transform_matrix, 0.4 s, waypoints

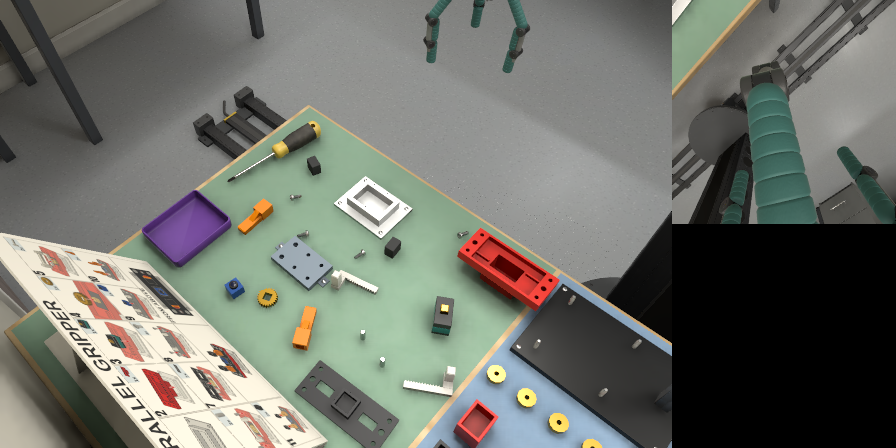R 123 -523 176, 0 0 -100, 0 -100 0, 128. Base. Camera 840 -129 809, -40 -41 -82, -69 73 -3
matrix: 1.000 -0.001 0.000 0.123 -0.001 -1.000 -0.001 -0.523 0.000 0.001 -1.000 0.176; gripper: 0.128
base: 0.000 0.000 0.000

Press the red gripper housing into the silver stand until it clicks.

matrix: 1.000 0.000 0.000 0.128 0.000 -1.000 0.000 -0.518 0.000 0.000 -1.000 0.177
